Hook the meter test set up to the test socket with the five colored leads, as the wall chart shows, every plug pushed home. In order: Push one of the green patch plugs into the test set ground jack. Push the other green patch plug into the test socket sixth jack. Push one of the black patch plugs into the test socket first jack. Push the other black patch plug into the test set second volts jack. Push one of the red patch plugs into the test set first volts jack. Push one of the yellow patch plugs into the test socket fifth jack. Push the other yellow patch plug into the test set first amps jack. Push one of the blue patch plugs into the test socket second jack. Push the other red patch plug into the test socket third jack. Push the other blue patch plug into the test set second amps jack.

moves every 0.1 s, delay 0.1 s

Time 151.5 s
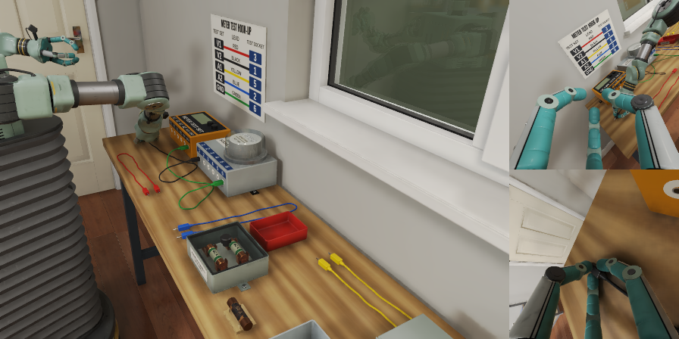C527 R391656628467559574524581447011t500488647i513505647m486505647e427580529 L338573622599514501501500400028t500522647i519489646m481489646e221602611

R502488498500505500500t500514492i479491486m522491486
R505478496500510500500t500511494
R509474495500516500500t500509494
R512476493500521500500t500508495
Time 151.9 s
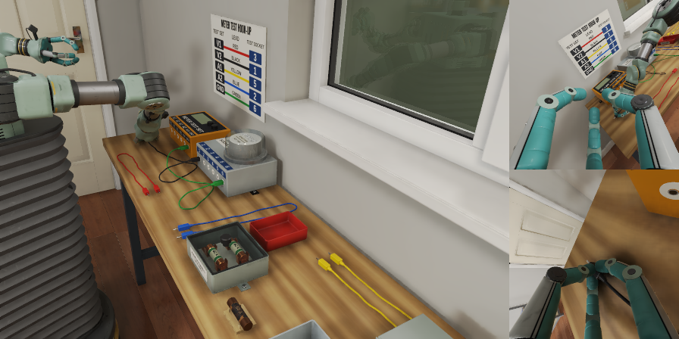C527 R391654628469559575523581446004t500494643i511504645m488504645e427580528 L338573622599514501501500400028t500522647i519489646m481489646e221602611

R513483492500524500500
R513489492500526500500
R512493492501526500500m522492486
R510496492501526500500i480492487
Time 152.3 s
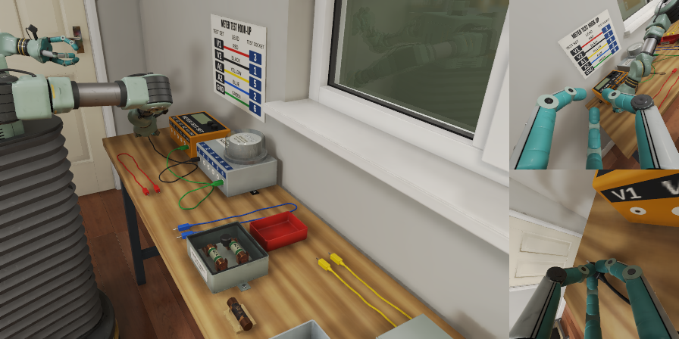C527 R396648627489559580508581441004t500494643i511504645m488504645e431583523 L338573622599514501501500400028t500522647i519489646m481489646e221602611

R509498492501526500500
R508498492500526500500e492526502
R506499492500526500500e488526507
R505498492500527500500e486524510
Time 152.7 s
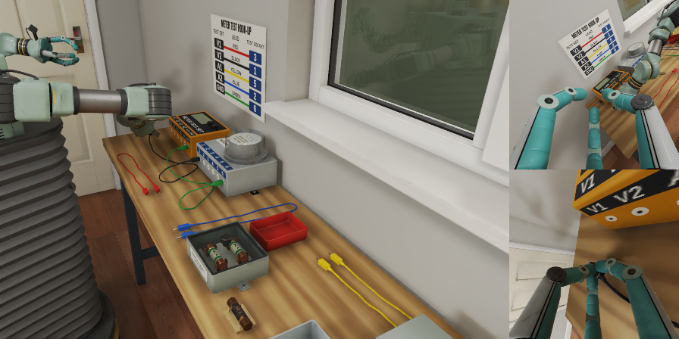C527 R399648625507559581494581442004t500494643i511504645m488504645e430588522 L338573622599514501501500400028t500522647i519489646m481489646e221602611

R503498492501527500500e483521514
R503497492501526499500e482520515
R503496491501526499500e480519516
R503495491501526499500
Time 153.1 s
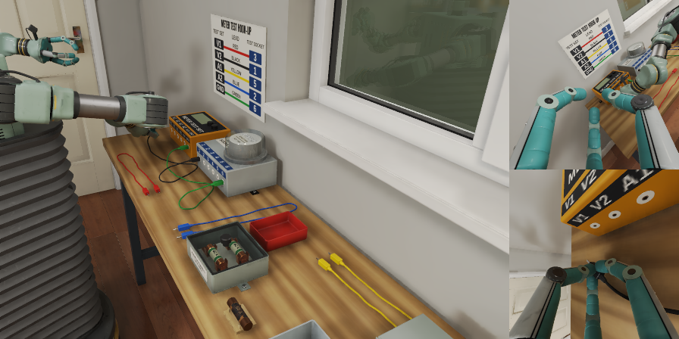C527 R401648623531559575477581446004t500494643i511504645m488504645e425596526 L338573622599514501501500400028t500522647i519489646m481489646e221602611

R504495490501526499500
R505495491501526499500
R506495490501526498500
R508495491501527498500
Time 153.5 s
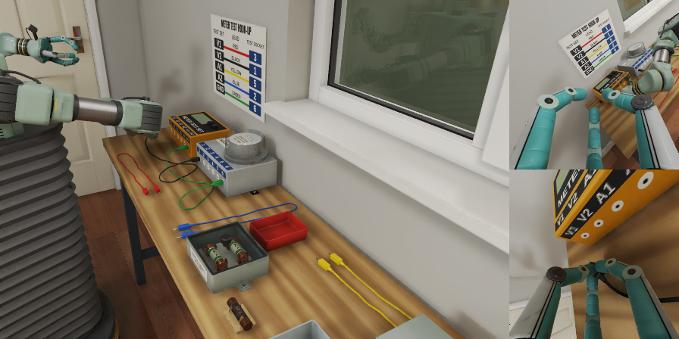C527 R402647620550558565464582455004t500494643i511504645m488504645e419601531 L338573622599514501501500400028t500522647i519489646m481489646e221602611

R510496492501527498500t500507496i479493488m523493486
R513498493501526498500
R516501496501523498500
R517503499501519498500
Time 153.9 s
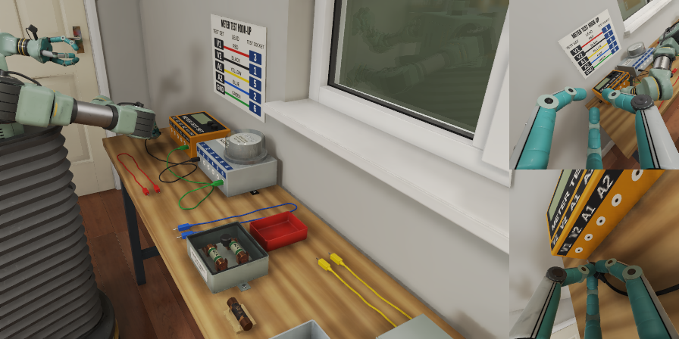C527 R406646618566556550455583466004t500494643i511504645m488504645e411607535 L338573622599514501501500400028t500522647i519489646m481489646e221602611

R513503500501513499500i479493487m523493485
hold
R504500499
hold
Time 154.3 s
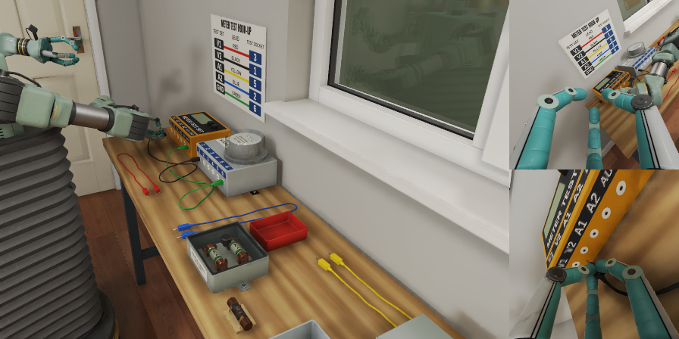C527 R410648618573555541452583473004t500494643i511504645m488504645e408608536 L338573622599514501501500400028t500522647i519489646m481489646e221602611

hold
Rm524494485
hold
hold
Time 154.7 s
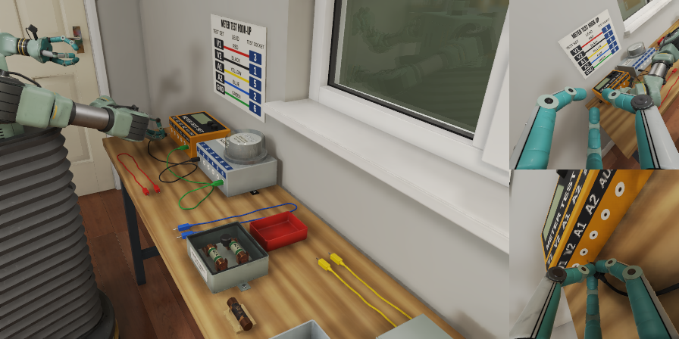C527 R410648618573555540452583473004t500494643i511504645m488504645e408608537 L338573622599514501501500400028t500522647i519489646m481489646e221602611

hold
R500498498
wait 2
R502497499500507501500i478493486m525493484
R503496499499512501500t500508495i477492485
R506495501499513502500m526493483
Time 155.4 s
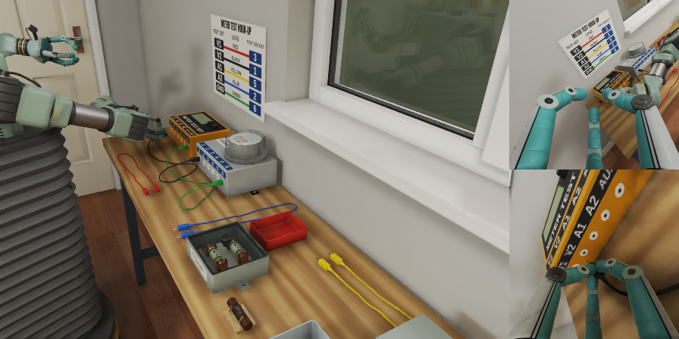C527 R411647617574556537450583475004t500494643i511504645m488504645e407609537 L338573622599514501501500400028t500522647i519489646m481489646e221602611

R508496503
R511497504
R510498504t500507496
R508500504
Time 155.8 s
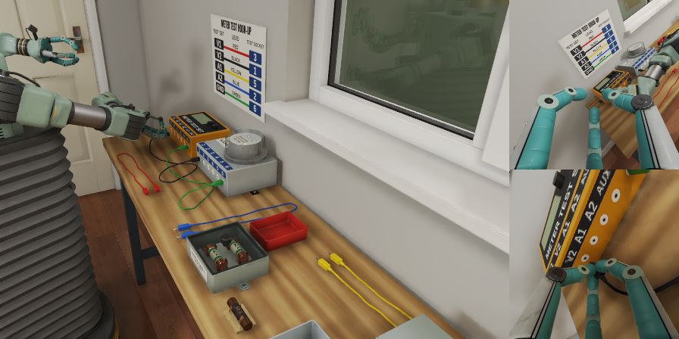C527 R413647618576557531447582479004t500494643i511504645m488504645e404608539 L338573622599514501501500400028t500522647i519489646m481489646e221602611

R505501503
R504501503
R504499501
R504498500i476493485
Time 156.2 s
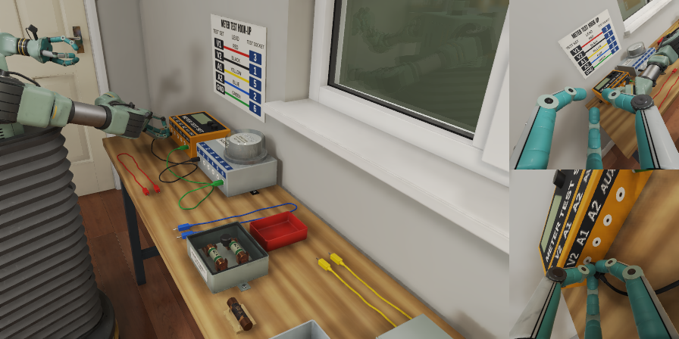C527 R415647620576557531447582479004t500494643i511504645m488504645e404607540 L338573622599514501501500400028t500522647i519489646m481489646e221602611

hold
hold
hold
R504498500t500510495i473490482m530491479
R506498501t500512493i471489479m532490476
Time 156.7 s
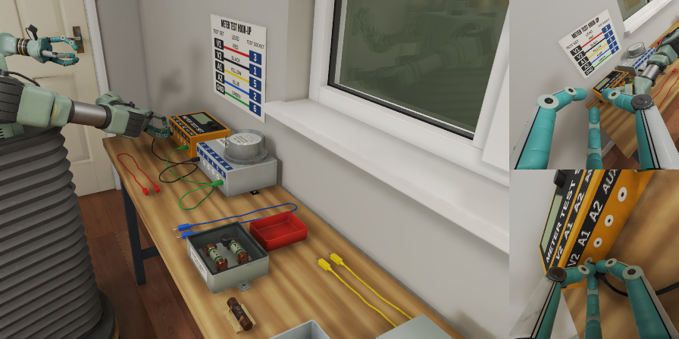C527 R415647620576557531447582479004t500495643i511504645m488504645e404607540 L338573622599514501501500400028t500522647i519489646m481489646e221602611

R508498502i470489478m532489475
R509498502m532489475
R509498502
R510498503
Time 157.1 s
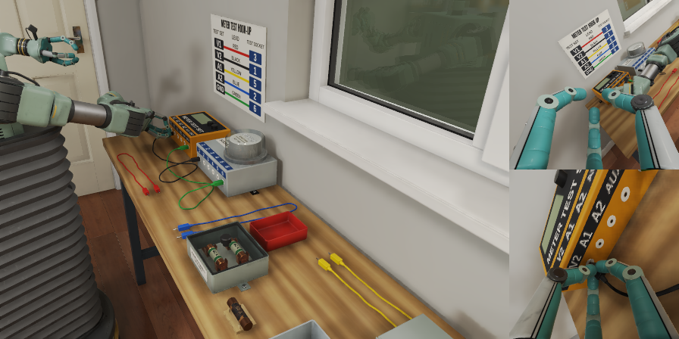C527 R417647621576557531447582479003t500496642i511505645m489505645e404606540 L338573622599514501501500400028t500522647i519489646m481489646e221602611

R511498503
R512498503t500510494
Rt500509494
hold
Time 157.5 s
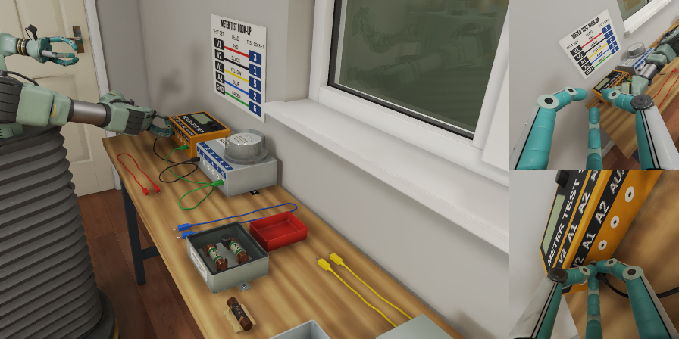C527 R418647622576557531447582478002t500497642i511505645m489506645e405605541 L338573622599514501501500400028t500522647i519489646m481489646e222602611

R508499501t500508495i470489478
hold
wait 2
R503498499t500505497i477490485m524489483
R499498498t500502499i491497496m509496495
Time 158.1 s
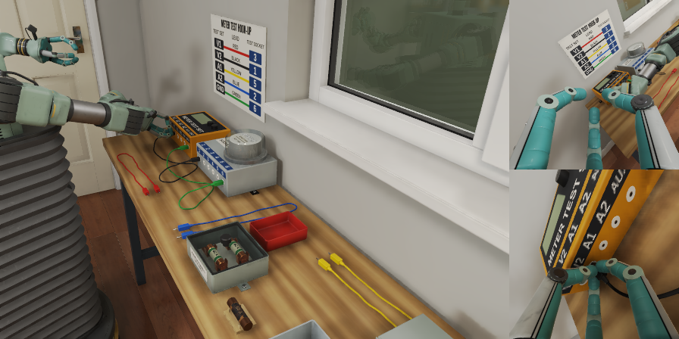C527 R418647622576558531447582478002t500497641i512505645m489506645e405605541 L338573622599514501501500400028t500522647i519489646m481489646e222602611

R498498497t500499500i500501500m499500500
R497496497t500498500i501501500m499501500
R491486493t500497500i502502500m498501500e501497501
R486474487500500501500t500496500i503502499m497502499
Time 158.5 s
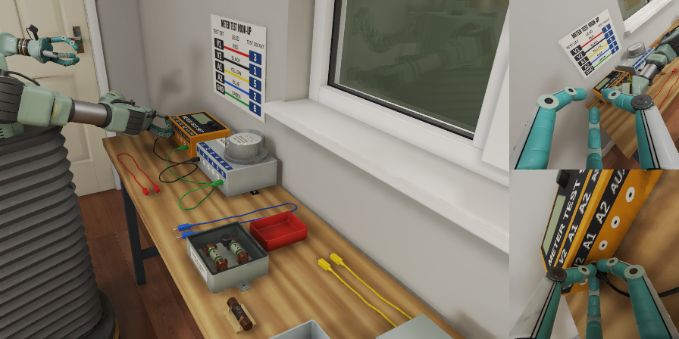C527 R418646621576557530447582479008t500495642i514506645m486508646e405606541 L338573622599514501501500400028t500522647i519489646m481489646e222602611

R492461476499500502500t500489502i506505500m494504500
R505454464499500503500t500487504i504504501m495503501
R522455455499500503500t500489504
R534458449499500503500
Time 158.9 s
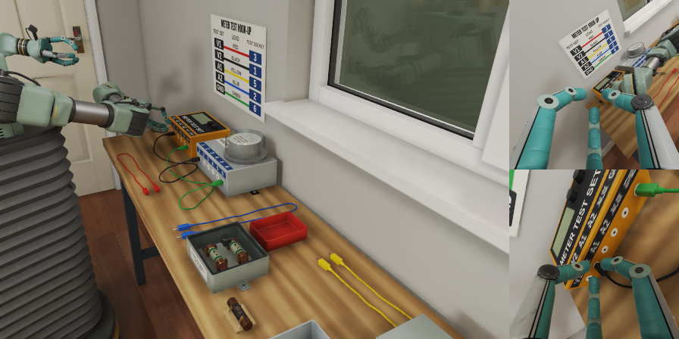C527 R417635614575559530445581478025t500482645i519510646m481511646e411605536 L338573622599514501501500400028t500522647i519489646m481489646e221602611

R541462446t500497501e544494458
R543464444e544491455
R544465444i500501501e544486453
R544466443t500499500e547472450
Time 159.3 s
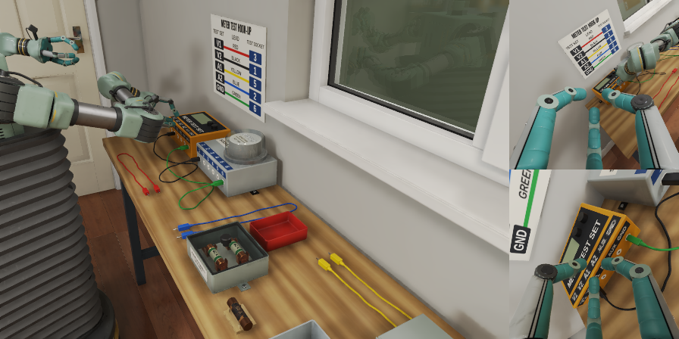C527 R429625598573561530444579477027t500479646i519511646m481511646e424603523 L338573622599514501501500400028t500522647i519489646m481489646e221602611

R545467443500501499500e548458447
R544468442m500500501e545457443
R544469442500501499500e538464440
R542469441500500499500
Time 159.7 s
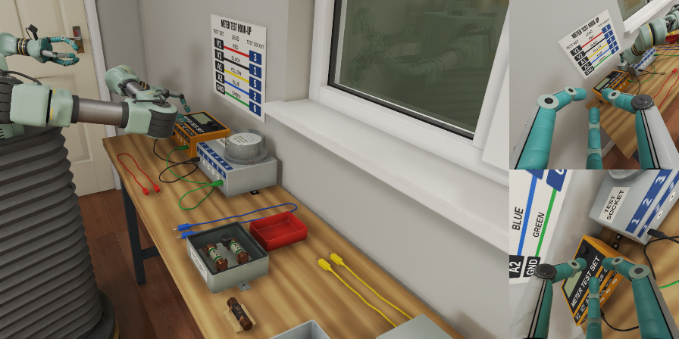C527 R442615582574560530444580478028t500478646i519511647m481511647e438592507 L338573622599514501501500400028t500522647i519489646m481489646e221602610

R541469441500500498500
R539468441501500498500
R533471446501501497500
R526474454501501497500
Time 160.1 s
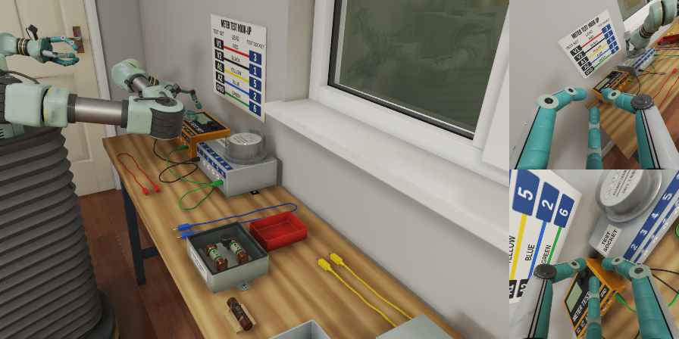C527 R453608567575559531446581478028t500478646i519511647m481511647e443587492 L338573622599514501501500400028t500522647i519489646m481489646e221602610

R516482468
hold
hold
hold
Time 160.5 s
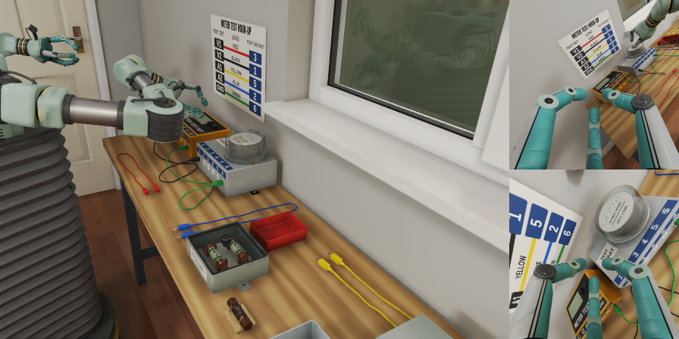C527 R458602557576557531447582479028t500478646i519511647m481511647e446583479 L338573622599514501501500400028t500522647i519489646m481489646e221602610

hold
hold
B500499500
B500492500
B499478500
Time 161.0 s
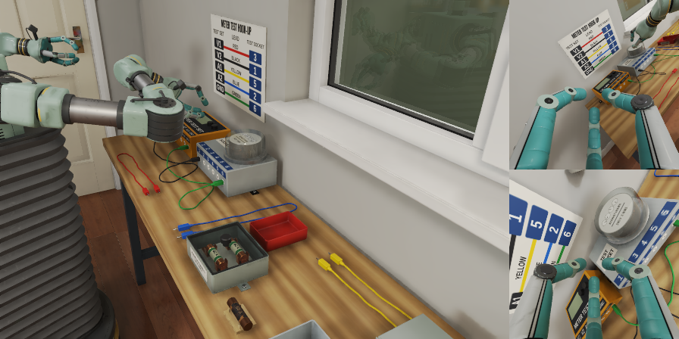C527 R458602557577557530447582479028t500478646i519511647m481511647e446583479 L338573622599514501501500400028t500522647i519489646m481489646e221602610

B499461500
B498447500
B498440499
B497438499
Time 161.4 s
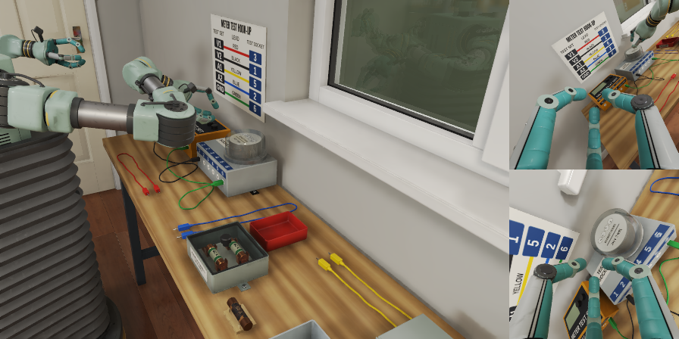C527 R470602546577557530447582479028t500478646i519511647m481511647e456584469 L350573611599514501501500400028t500522647i519489646m481489646e231602602

B498443499
B498453500
B499468500
B500484500
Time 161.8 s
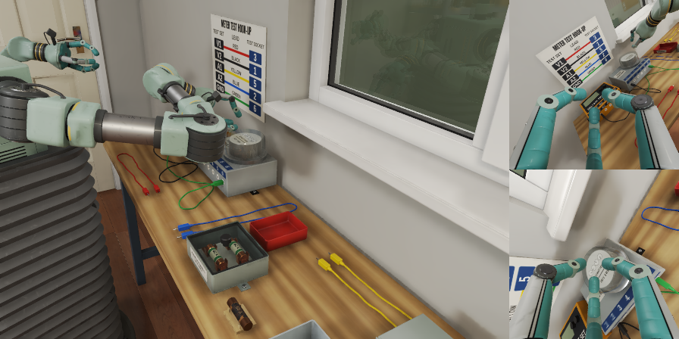C527 R486603530576557531447582479028t500478646i519511647m481511647e472583454 L366573595599515501501500400028t500522647i519489646m481489646e247602586

hold
hold
hold
hold
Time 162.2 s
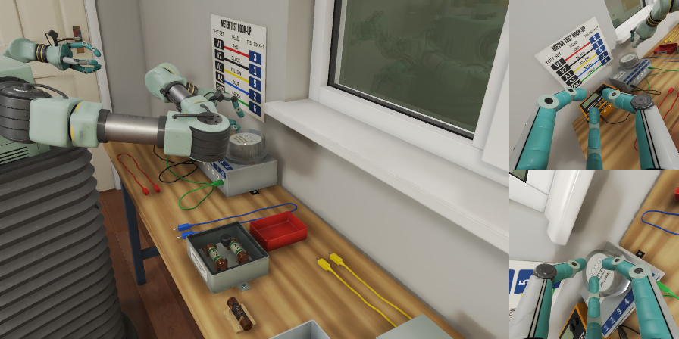C527 R487602530577557530448582479028t500478646i519511647m481511647e475583452 L367574595599514501501500400028t500522647i519489646m481489646e250603583

hold
hold
hold
hold
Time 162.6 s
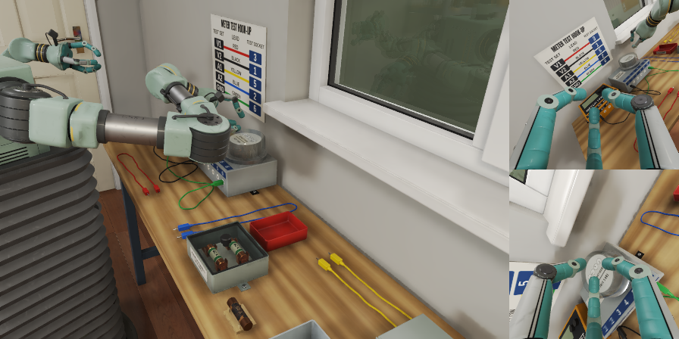C527 R487602529577557530447582479028t500478646i519511647m481511647e475583451 L367573594599515501501500400028t500522647i519489646m481489646e251602583

L502501495496503502500
L506505488492506504500
L513512477488510507500
L520519468485512510500
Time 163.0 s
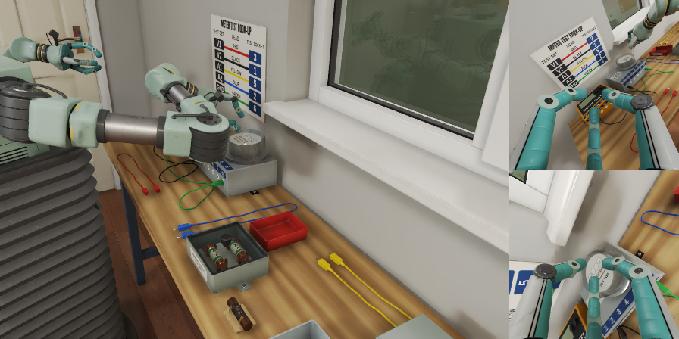C527 R487602530577557530447582479028t500478646i519511647m481511647e475583452 L369575592598517496497494400028t500522647i519489646m481489646e252602585

L525526461484513512500
L529532457483513515500
L531537455484512516500
L532540455484512517500
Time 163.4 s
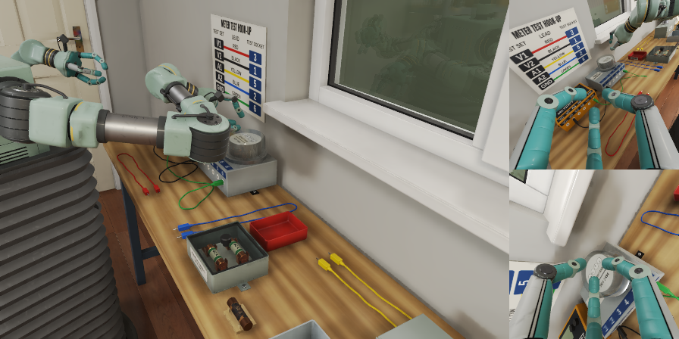C527 R487602530577557530447582479028t500478646i519511647m481511647e475583452 L377584580594528480486476404028t500522647i519489646m481489646e261603590

L533542456485511518500
L534543458485511519500
L535545460486511520500
L536546461487510521500
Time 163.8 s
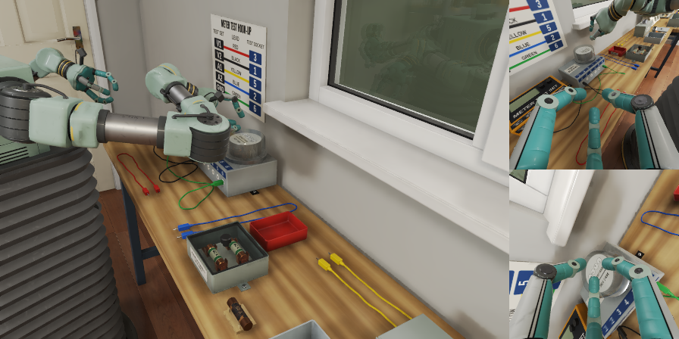C527 R487602530577557530447582479028t500478646i519511647m481511647e475583452 L385595569586539466482461410028t500522647i519489646m481489646e272607594

L537548463488510521500
L538548464488510521500
L539549466488510521500
L539549468489510522500
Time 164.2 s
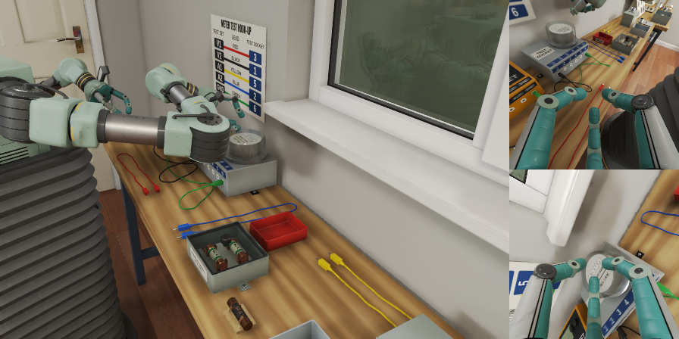C527 R487602529577557530447582479028t500478646i519511647m481511647e475583452 L397612557570551450483444419028t500522647i519489646m481489646e294613596

L540549469489510522500e566515493
L540547471490510522500e567512490
L540546472490510522500
L540544474490510522500
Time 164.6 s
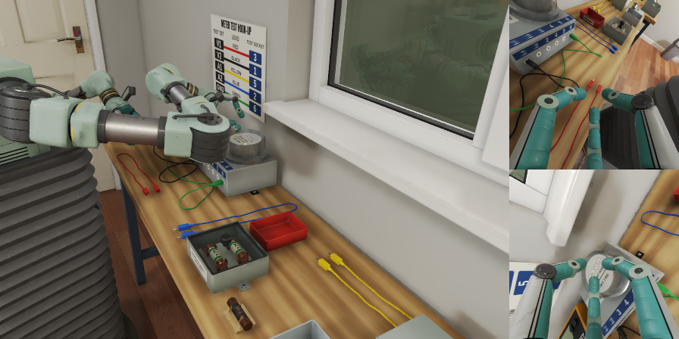C527 R487603529577557530447582479028t500478646i519511647m481511647e475583452 L407625549554558439488433427028t500522647i519489646m481489646e308617595

L540541475490510521500
L539538477490510521500
L537534479490511521500
L533531480491511521500
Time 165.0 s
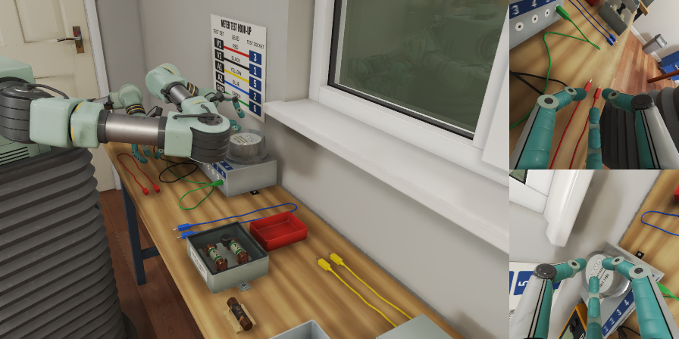C527 R487602529577557530447582479028t500478646i519511647m481511647e475583451 L419638542534560427497424435028t500522647i519489646m481489646e328618591

L525525483493510519500
L517519486495508516500
L509512491498505511500
hold
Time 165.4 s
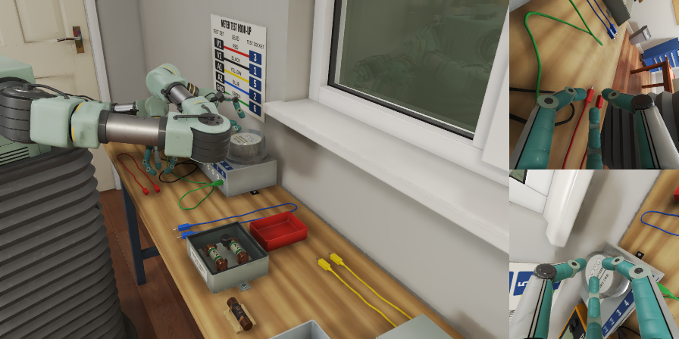C527 R488603529577557530447582479028t500478646i519511647m481511647e475583451 L426646536514559420506419441028t500522647i519489646m481489646e346614584

hold
L499499499500500501500
hold
hold
L493502492500501500500
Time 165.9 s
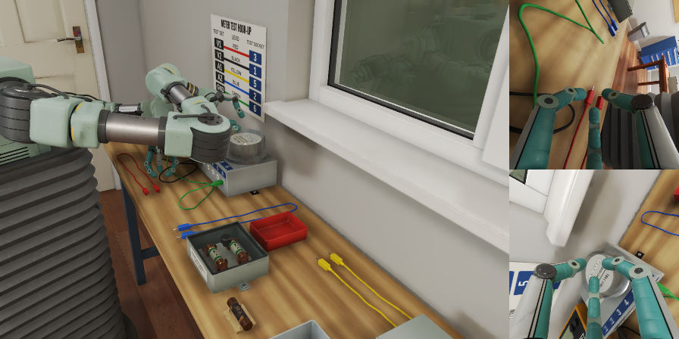C527 R487602529577557530447582479028t500478646i519511647m481511647e475583451 L427647535511559420508419442028t500522647i519489646m481489646e350613583

L487506485
L484511481
L485513481500502500500
L490515486
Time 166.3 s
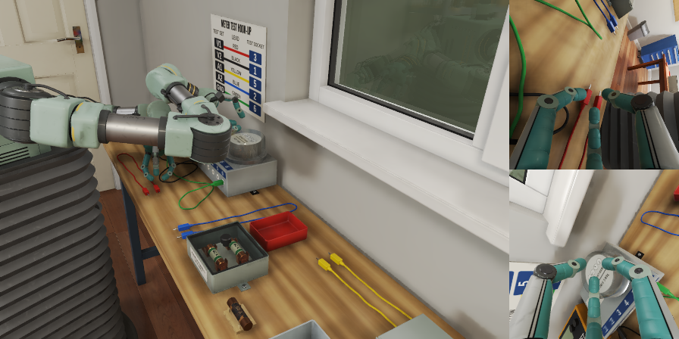C527 R487603529577557530447582479028t500478646i519511647m481511647e475583451 L424649531510559420508419441028t500522647i519489646m481489646e347616582

L496515491
L499515495
L500513497
hold
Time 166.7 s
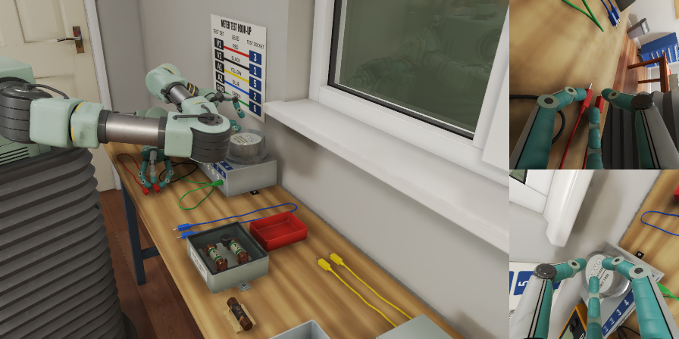C527 R487603529577557530447582479028t500478646i519511647m481511647e475583451 L423654529509559420507419442028t500522647i519489646m481489646e347618581

L499504499
hold
Li500498501
Li500497501m500497501
hold
Lt500495500i497499501m503499501
L498502499t500494500i496500501m504500501
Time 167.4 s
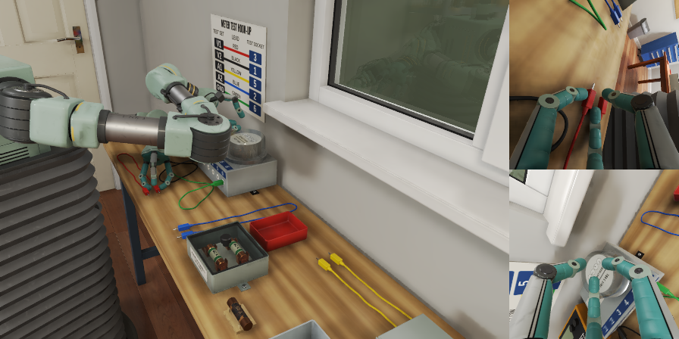C527 R487602529577557530447582479028t500478646i519511647m481511647e475583451 L423655529509559420507419442027t500522647i519491646m481491646e347619580

Lt500494500m505500501
L498503500t500494500i495501500m505501500
Lt500494500i495501500m505501500
Lt500495500i495500500m506501500
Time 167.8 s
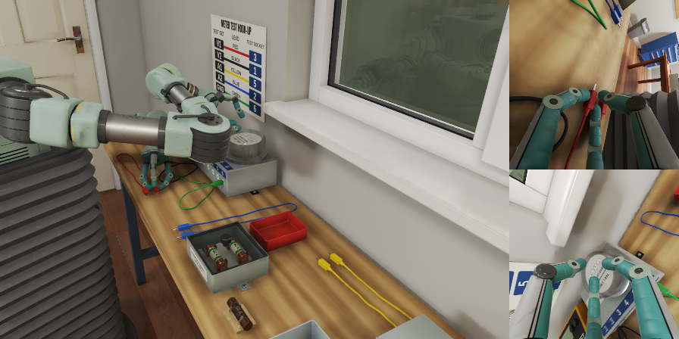C527 R487603529577557530447582479028t500478646i519511647m481511647e475583451 L423655529509559420507419442016t500515647i515494646m485494647e347619580

Lt500498498i496499498m505500498
Lt500494496i490503494m511503494
L498498500500499500500t500488493i482507489m518507489
L495486504500494500500t500486492i478508487m521509487
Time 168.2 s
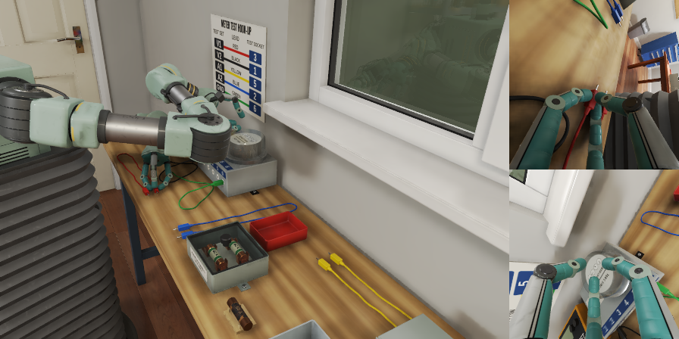C527 R487603529577557530447582479028t500478646i519511647m481511647e475583451 L423656529509559420507419442008t500509645i513496646m488496646e347619580

L491473510500489501500t500488493e479502512
L485463521501482503500t500490494i479508487e466501519
L479460531500478504500t500492495i478508486m520509487
L476463540500475504500
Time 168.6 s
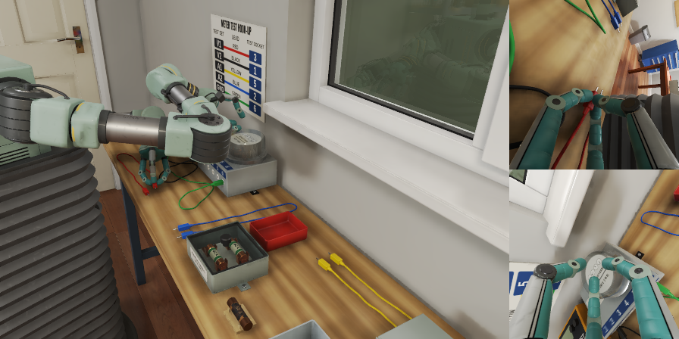C527 R487603529577557530447582479028t500478646i519511647m481511647e475583451 L422651531515559421513419442004t500505643i513497645m489496645e342619583

L474468546499474504500m520508487
L475473549498473504500
L475477551497473504500
L476480552497473504500
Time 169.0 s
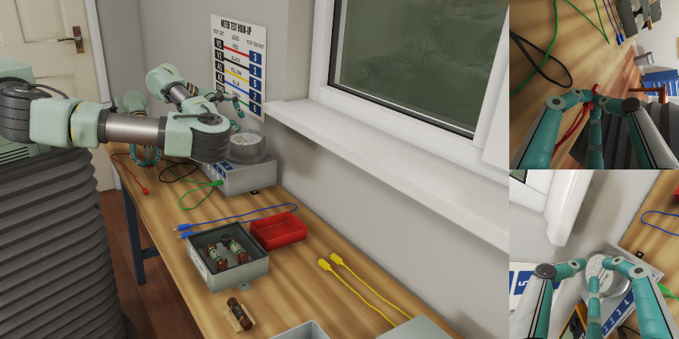C527 R487602529577557530447582479028t500478646i519511647m481511647e475583451 L415641544532560427531420448004t500505643i513497645m489496645e327619590

L477483553496473504500
L478486554495473503500
L479488554495473503500e457501503
L480490554495473502500t500493496i477507486
